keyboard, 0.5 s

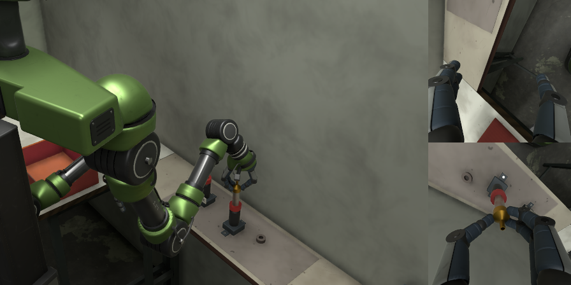R 116 999 1249, -3 99 16, -99 -5 12, 18, tips 0 -17 144, 12 20 145, -12 16 146. L -246 1123 1363, 37 84 39, -38 53 -76, 126, tips 0 75 145, 12 -74 147, -12 -74 147. Base. Camera 2027, 2 55 83, 100 -4 0

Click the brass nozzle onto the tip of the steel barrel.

R> r1 x15 thumb 0 1 -1 index 0 1 1 middle 0 1 1
